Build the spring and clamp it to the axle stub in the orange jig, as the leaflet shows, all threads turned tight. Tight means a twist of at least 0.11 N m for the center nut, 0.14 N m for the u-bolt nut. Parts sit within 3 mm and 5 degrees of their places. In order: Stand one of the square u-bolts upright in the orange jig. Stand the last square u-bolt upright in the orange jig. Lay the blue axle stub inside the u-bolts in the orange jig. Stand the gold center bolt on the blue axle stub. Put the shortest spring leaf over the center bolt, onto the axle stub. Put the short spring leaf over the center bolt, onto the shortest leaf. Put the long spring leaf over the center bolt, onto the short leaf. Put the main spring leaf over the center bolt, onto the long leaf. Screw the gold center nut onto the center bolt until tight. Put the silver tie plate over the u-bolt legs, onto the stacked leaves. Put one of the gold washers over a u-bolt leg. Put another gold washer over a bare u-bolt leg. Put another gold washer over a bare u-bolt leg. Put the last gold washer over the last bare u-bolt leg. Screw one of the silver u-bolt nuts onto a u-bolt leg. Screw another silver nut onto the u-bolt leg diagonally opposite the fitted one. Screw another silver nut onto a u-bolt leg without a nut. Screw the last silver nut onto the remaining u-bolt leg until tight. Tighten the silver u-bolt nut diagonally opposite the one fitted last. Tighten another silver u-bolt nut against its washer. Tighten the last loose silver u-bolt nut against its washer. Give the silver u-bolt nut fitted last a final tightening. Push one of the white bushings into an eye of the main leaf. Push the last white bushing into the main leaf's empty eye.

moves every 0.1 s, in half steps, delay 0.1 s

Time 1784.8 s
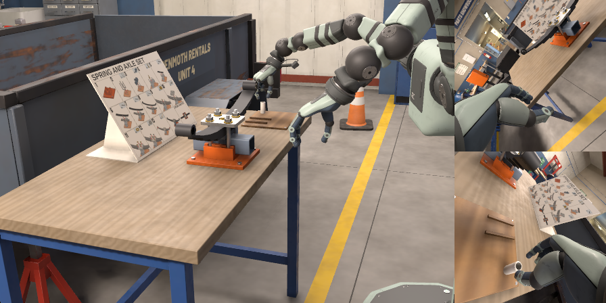C520 R528631757498600497410497456018t513518604i513560605m506536563r492534556e608564732 L542598531499600500594501466040t537478603i517425605m506425607r489426602e614513549

R503522499502500501500
R501518498
R502512497
hold
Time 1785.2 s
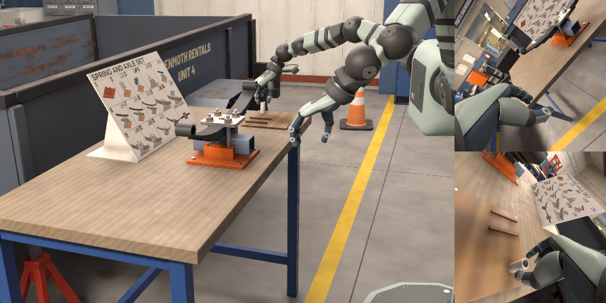C520 R528636757497600498410497456018t513518604i513560605m506536563r492534556e608566733 L542598532499600500594501466040t537478603i517425605m506425607r489426602e614513549

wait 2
Rt500503500i500498500
Rt500505500i500496500
hold
Rt500504500i500496500
Rt500503500i500496500
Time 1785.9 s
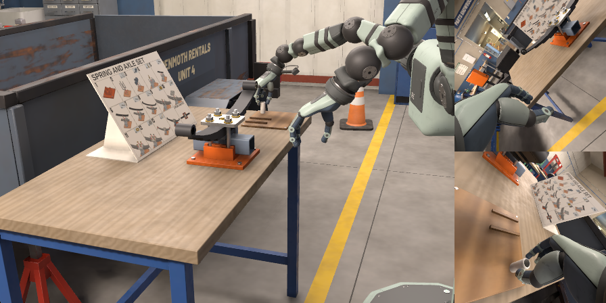C520 R528636757497600498410497456013t513522604i513557605m506536563r492534556e608567733 L542598532499600500594501466040t537478603i517425605m506425607r489426602e614513549

Rt500503500i500496500
Rt500503500i500496500
Rt500503500i501496500
Rt500501500i500498500
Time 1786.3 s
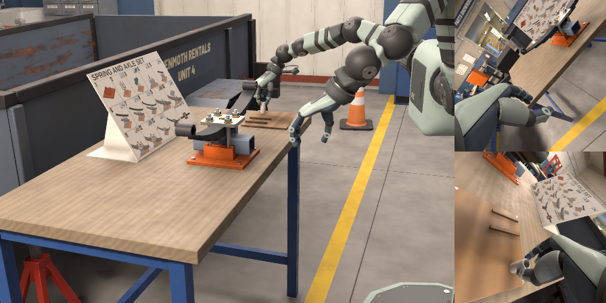C520 R528636757497600498410497456008t513524604i513554605m506536563r492534556e608567733 L542598532499600500594501466040t537478603i517425605m506425607r489426602e614513549

Rt500506498i501493498m500500498r500500498
Rt501511497i502489496m500500497
Rt501512496i502488496r500500497
Rt501513496i502488496m500500497
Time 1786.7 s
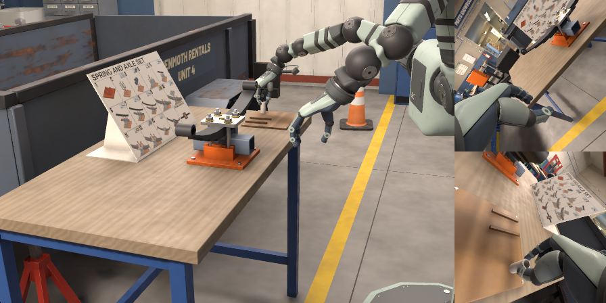C520 R528636757497600498410497456007t513525604i513552605m506537562r492534555e608567733 L542598531499600500594501466040t537478603i517425605m506425607r489426602e614513549

R501494498t501511497i501491497m500500497r500500498
R501490498t500506499i500494499r500500498
R502484497t501505499i500496499m500500497r500500498
R504482498t501505499r500500498
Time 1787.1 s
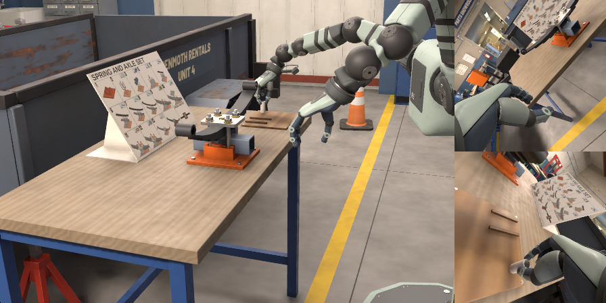C520 R528635757497600498410497456006t513526604i513552605m506537558r492534552e608566733 L542598532499600500594501466040t537478603i517425605m506425607r489426602e614513549

R504478498i501495498r500501498
R503474499
R501472498
R501476498
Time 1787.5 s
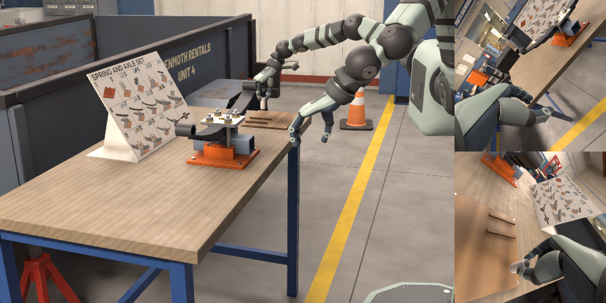C520 R528631757497600498410497456006t513525604i513552605m506537556r492534550e609564733 L542598532499600500594501466040t537478603i517425605m506425607r489426602e614513549

R502484497
hold
hold
hold
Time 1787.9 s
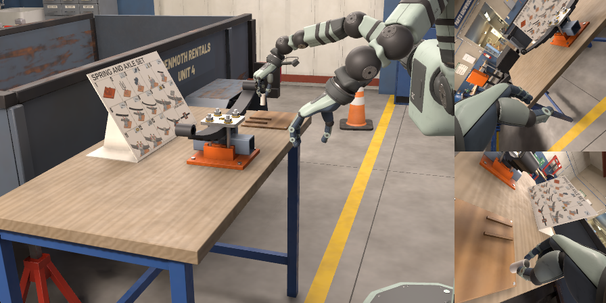C520 R528628757497600498410497456006t513525604i513552605m506537556r492535549e609562732 L542598531499600500594501466040t537478603i517425605m506425607r489426602e614513549

R503478499
R503454499
R502424497
R503402495
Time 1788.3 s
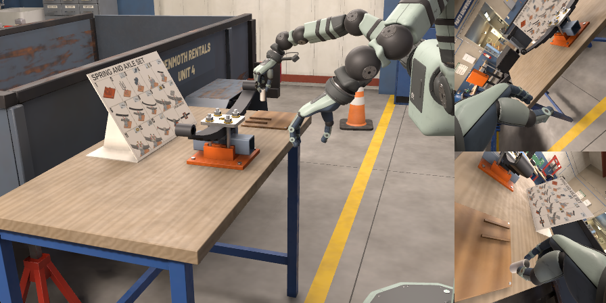C520 R528622757497600498410497456006t513525604i513552605m506537556r492535549e610560732 L542598532499600500594501466040t537478603i517425605m506425607r489426602e614513549

R502386497
R500382496501500498500
R498392489506494494500
R495408478513488491500
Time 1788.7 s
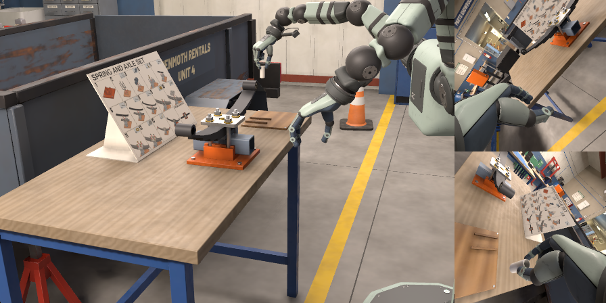C520 R528599757498600498410497456006t513525604i513552605m506537556r492535549e610552728 L542598531499600500594501466040t537478603i517425605m506425607r489426602e614513549

R491440466521482490500
R489466457526478488500
R490486453531476489500
R490494453533474490500
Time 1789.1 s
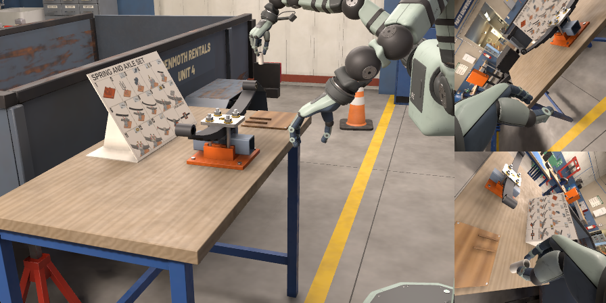C520 R525588750505599515418512445006t513525604i513552605m506537556r492535549e604545720 L542598531499600500594501466040t537478603i517425605m506425607r489426602e614513549

R490498453533474490500
R490500453531474492500
R489500455533474493500
R490500456534474496500
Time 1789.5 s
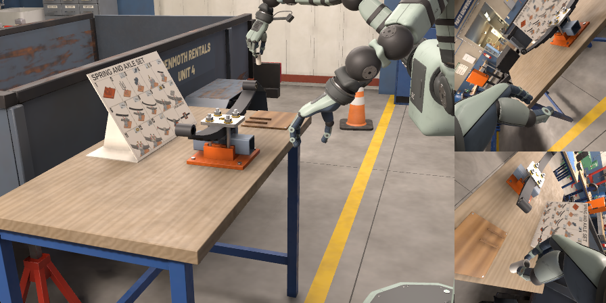C520 R523588742506592539431532435006t513525604i513552605m506537556r492535549e602537710 L542598531499600500594501466040t537478603i517425605m506425607r489426602e614513549

R491500454533476497500
R491500454533476500500
R490502456533474500500
R490502456532474502500e498478440
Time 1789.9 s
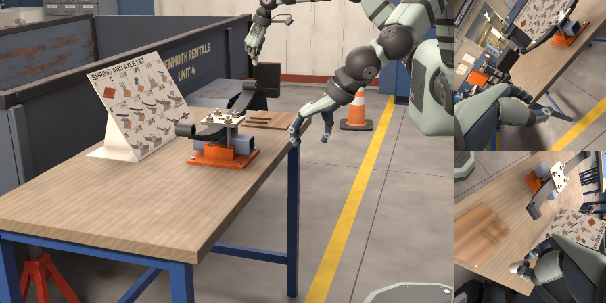C520 R520588733498579561444550434006t513525604i513552605m506537556r492535549e600529696 L542598531499600500594501466040t537478603i517425605m506425607r489426602e614513549

R492504457533476504500e500480441
R492502457533476504500
R493502460532476506500
R493502460532474509500
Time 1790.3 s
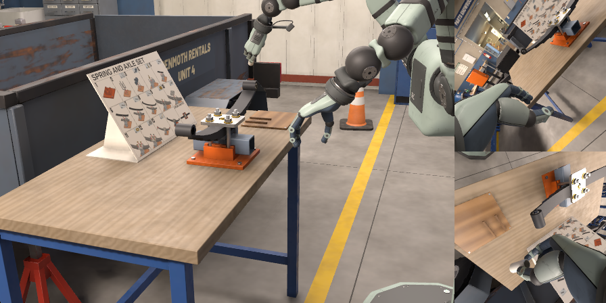C520 R518588724483562577455564438006t513525604i513552605m506537556r492535549e601524682 L542598531499600500594501466040t537478603i517425605m506425607r489426602e614513549

R493504460532474509500
R493504460531474511500
R493504460530474512500
R493504460531474515500
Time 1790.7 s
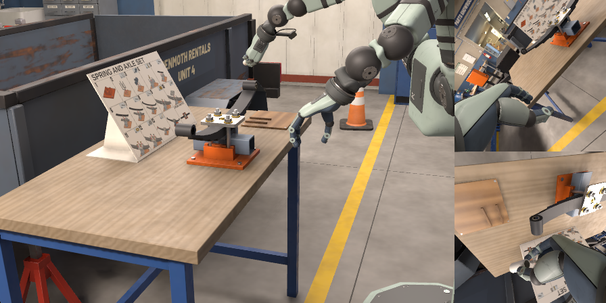C520 R515588716464541584461575447006t513525604i513552605m506537556r492535549e602522669 L542598531499600500594501466040t537478603i517425605m506425607r489426602e614513549

R492504461530476517500e507502457
R493504462527476517500e506498475
R492504464527474517500e505496492
R492504464528474520500e501498503
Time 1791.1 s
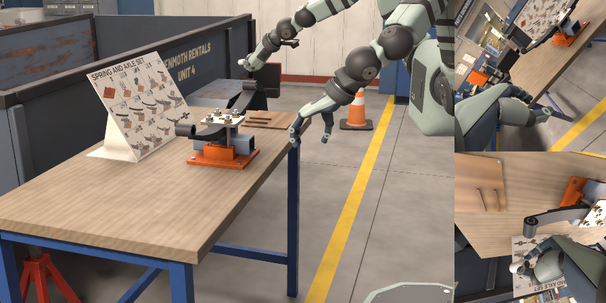C520 R512589707445517581460581456006t513525604i513552605m506537556r492535549e604522659 L542598531499600500594501466040t537478603i517425605m506425607r489426602e614513549

R493506467526476522500e497502512
R493508467525476521500e490506515
R492514471520480517500e483510508
R495518478514484516500e478514508
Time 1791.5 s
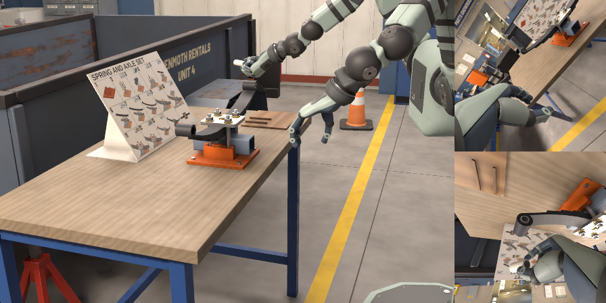C520 R510589699430493571456582464006t513525604i513552605m506537556r492535549e604522661 L542598531499600500594501466040t537478603i517425605m506425607r489426602e614513549

R497522486510490511500e478514512
R500522496506494506500e480514513
Re487508509
R502504501
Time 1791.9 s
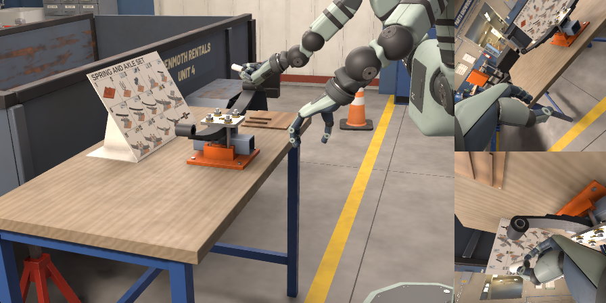C520 R509594697426484565453581466006t513525604i513552605m506537556r492535549e600524663 L542598531499600500594501466040t537478603i517425605m506425607r489426602e614513549

hold
hold
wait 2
R502500504
R503500507
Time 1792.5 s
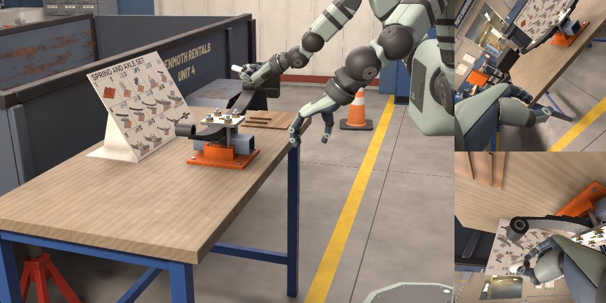C520 R509594696426484565453581466006t513525604i513552605m506537556r492535549e600524663 L542598531499600500594501466040t537478603i517425605m506425607r489426602e614513549

hold
hold
hold
B500501501
B501507503
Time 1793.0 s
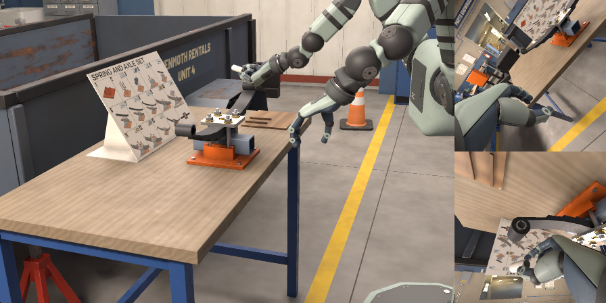C520 R509594697426484565453581466006t513525604i513552605m506537556r492535549e599524664 L542598531499600500594501466040t537478603i517425605m506425607r489426602e614513549

B502517508
Rt502506498i500496499 B503528513
B504538518
B505546521
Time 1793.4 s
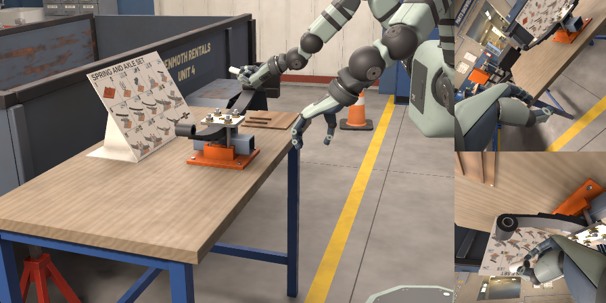C520 R506594689424485564454581464006t513525604i513552605m506537556r492535549e597524656 L543597524499600499595501468040t537478603i517425605m506425607r489426602e614513542

B506553525
B507558527
Rt500504499i501495499 B507562529
B506563530
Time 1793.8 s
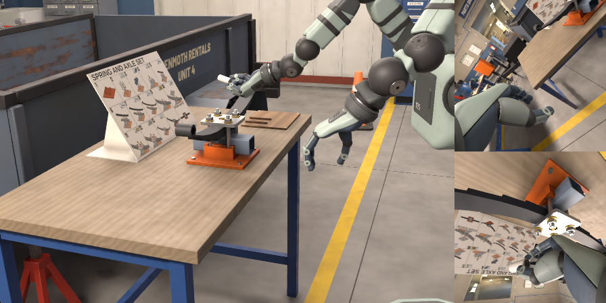C520 R498594660421484559456581462006t514526604i513553605m506537556r492535549e590524630 L545598497499600500597501474040t537478603i517425605m506425607r489426602e616513517

B506563530
B506560529
B506556527
B505550524
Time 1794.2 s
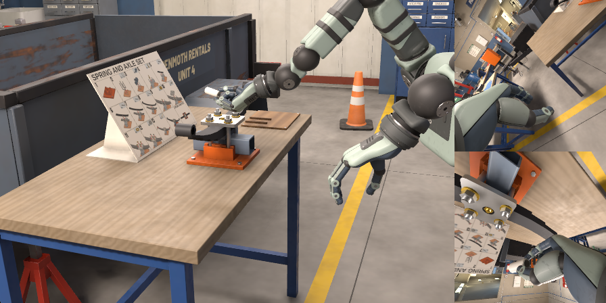C520 R490594614415484551460581458006t514526604i513553605m506537556r492535549e585524597 L552598456499600500599501483040t537478603i517425605m506425607r489426602e620513488

B505543520
B504534516
B503524511
B502513506
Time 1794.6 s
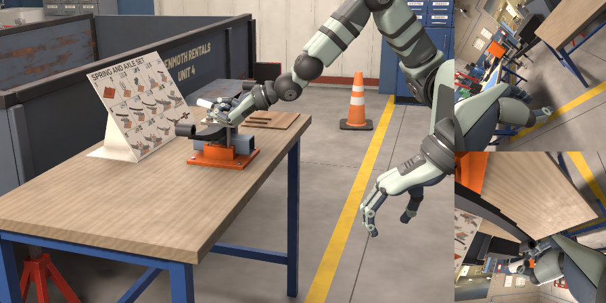C520 R486594584412484545463581456006t514526604i513553605m506537556r492535549e583524574 L559598431499600500599501490040t537478603i517425605m506425607r489426602e625513467

Rt499504499i501494498
hold
hold
hold
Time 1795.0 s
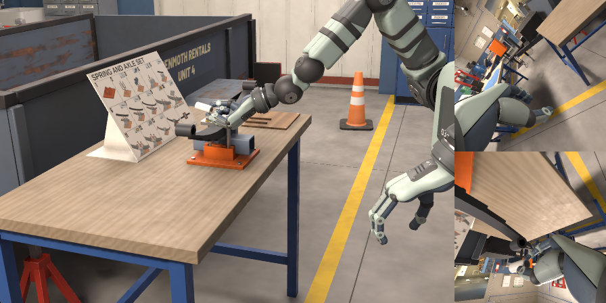C520 R486594580412484544463581455006t514526604i513552605m506537556r492535549e582524571 L560598427499600500600501491040t537478603i517425605m506425607r489426602e625513464

hold
hold
hold
hold
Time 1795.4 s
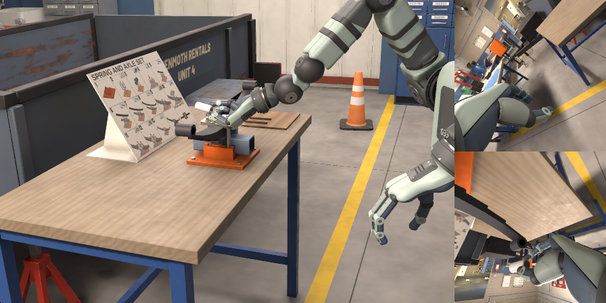C520 R486594580412484544463581455006t513525604i513552605m506537556r492535549e582524570 L560598427499600500600501491040t537478603i517425605m506425607r489426602e625513463

R521500497
R540504485
R554516475e512494493
R556526472e500502496
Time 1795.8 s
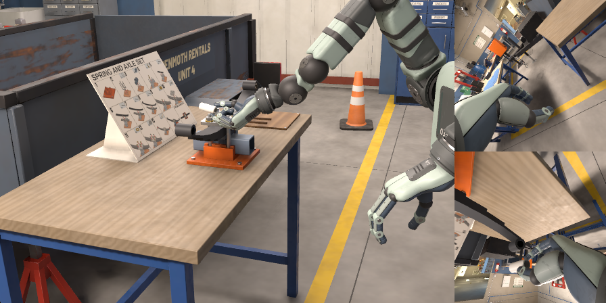C520 R490595578412485544463581455006t513525604i513552605m506537556r492535549e584523568 L560598428499600500600501491040t537478603i517425605m506425607r489426602e625513463

R540534478500498500500t501506499i500496499e487510499
R519536486e473518502
R501538491e465526499
R487540494499498502500e465532492
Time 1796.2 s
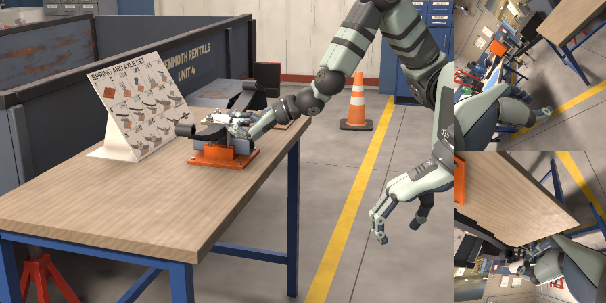C520 R498601573411484543464581455006t513526604i513552605m506537556r492535549e582525568 L560598427499600500600501491040t537478603i517425605m506425607r489426602e625513463

R467534503e462534500
R452524512e461532513
R454514516
R469506515
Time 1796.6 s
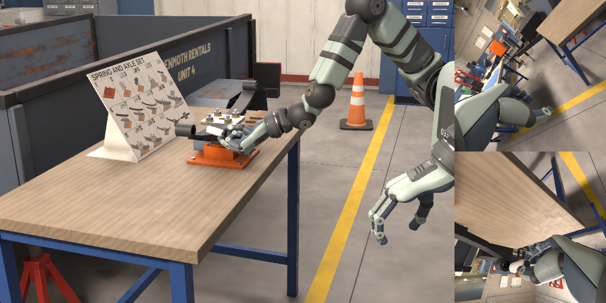C520 R493607573411484543463581454006t514526604i513553605m506537556r492535549e575531569 L560598427499600500600501491040t537478603i517425605m506425607r489426602e625513463

R485498509
hold
R502498501
hold
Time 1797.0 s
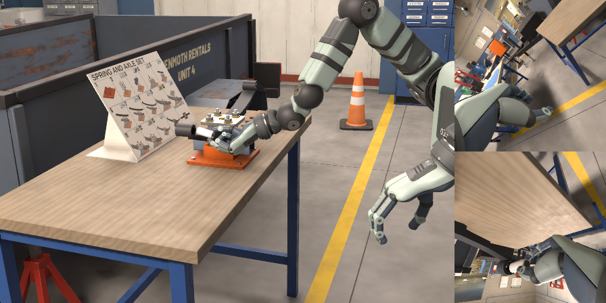C520 R487609575411484543463581454006t514526604i513553605m506537556r492535549e573533570 L560598428499600500600501491040t537478603i517425605m506425607r489426602e625513463

hold
hold
hold
R501500503500498500500
R497500505
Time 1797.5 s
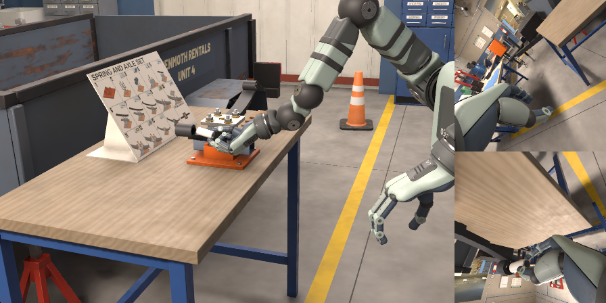C520 R487609575411484542464581454006t514526604i513553605m506537556r492535549e573533570 L560598427499600500600501491040t537478603i517425605m506425607r489426602e625513463

R493500507
R491498506
R491498506
R491498506
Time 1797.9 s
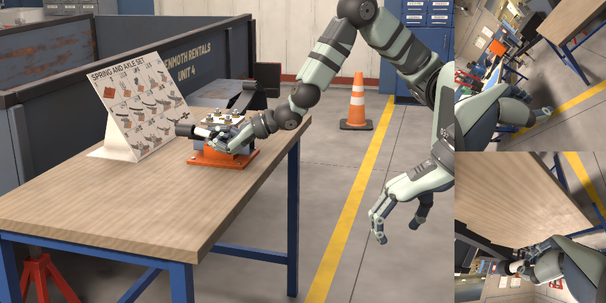C520 R485609576411484542464581454006t514526604i513553605m506537556r492535549e572533571 L560598427499600500600501491040t537478603i517425605m506425607r489426602e625513463

R492500505t500505499i501495499
R495500504
R498500503
R499500502
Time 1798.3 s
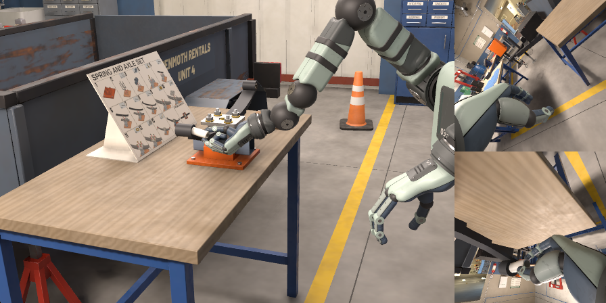C520 R483609576411484542464581454006t513526604i513553605m506537556r492535549e571534572 L560598427499600500600501491040t537478603i517425605m506425607r489426602e625513463

R500500500
hold
hold
hold
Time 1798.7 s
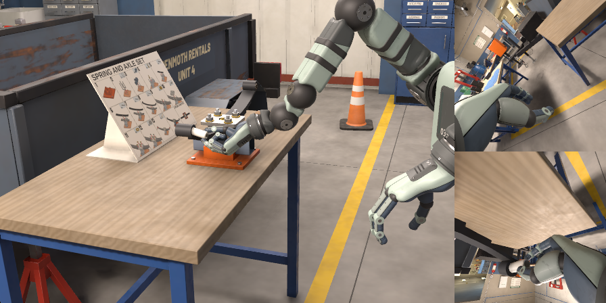C520 R483609576411484542464581454006t513526604i513553605m506537556r492535549e571534572 L560598427499600500600501491040t537478603i517425605m506425607r489426602e625513463

R502500501
R499502502
R498500503499496494500
R501496506496492488500
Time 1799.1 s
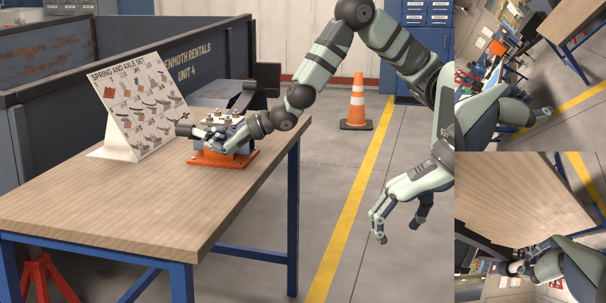C520 R482610576410484542464581454006t513526604i513553605m506537556r492535549e571535572 L560598427499600500600501491040t537478603i517425605m506425607r489426602e625513463

R505492508495488485500
R503490509494488484500
R500490507493490486500
R500492507494490487500
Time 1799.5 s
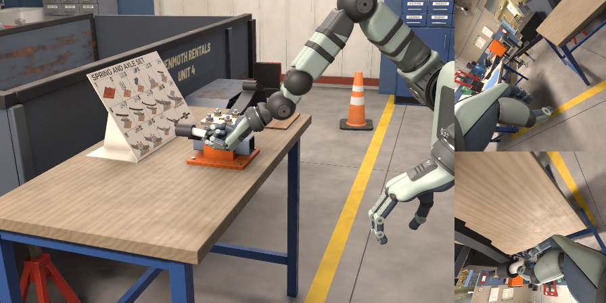C520 R483609577406496535477582448006t513526604i513553605m506537556r492535549e573530578 L560598428499600500600501491040t537478603i517425605m506425607r489426602e625513463

R498494506
R497496505499496497500
hold
hold
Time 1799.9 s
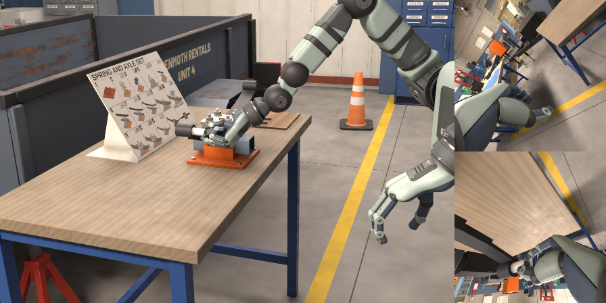C520 R482608577405501531483582446006t513526604i513553605m506537556r492535549e574528582 L560598428499600500600501491040t537478603i517425605m506425607r489426602e625513463

hold
hold
hold
R491498506
R479498510
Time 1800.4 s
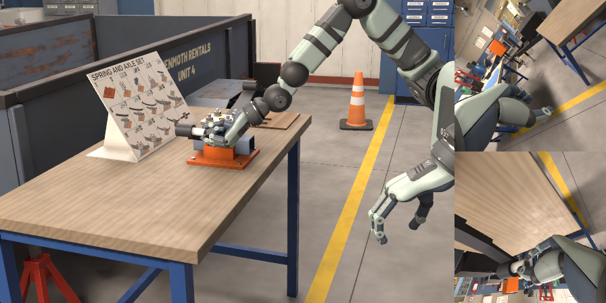C520 R482608578405501531483582446006t513526604i513553605m506537556r492535549e574529582 L560598428499600500600501491040t537478603i517425605m506425607r489426602e625513463

R479500510
R485500509
hold
R499500502
